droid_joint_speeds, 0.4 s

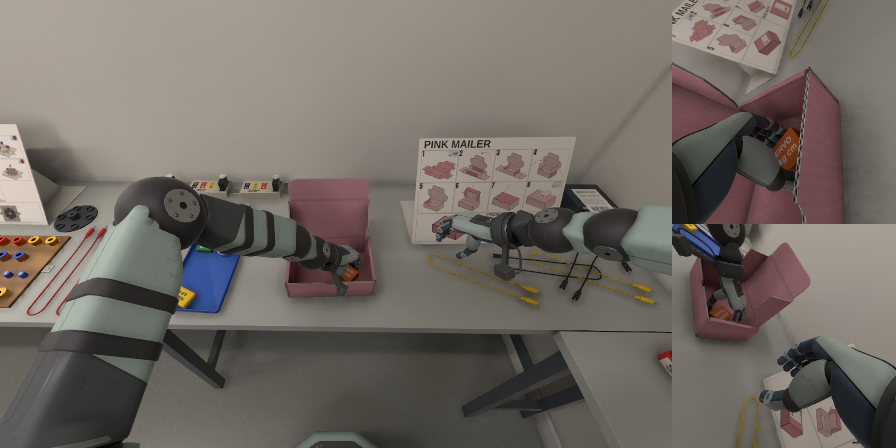R joints 152 47 4 116 -1 -7 -69, 506 -252 975, 15 11 -98, 78 60 18, 40, tips 13 13 105, 17 65 105, 3 66 105, -10 66 102. L joints 108 1 34 89 9 8 -43, 537 -30 817, 1 0 -100, -72 69 0, 55, tips 13 -5 104, 18 -73 106, 3 -73 105, -10 -74 102. Torso joints 714. Base. Head 0 47. Camera 134 -2 1447, 68 0 -73, 0 -100 0

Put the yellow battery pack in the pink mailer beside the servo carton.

[0.01, 0.00, 0.00, 0.01, 0.00, 0.00, 0.00, 0.50, 0.000, 0.000, 0.000, 0.000, 0.000, 0.000, 0.000, 0.000, 0.000, 0.000, 0.000, 0.000, 0.18, 0.04, 0.04, 0.13, 0.05, -0.05, 0.06, 0.31, 0.000, 0.000, 0.000, 0.000, 0.000, 0.000, 0.000, 0.000, 0.000, 0.000, 0.000, 0.000, 0.000, 0.000, 0.000, 0.000, 0.00, 0.00]
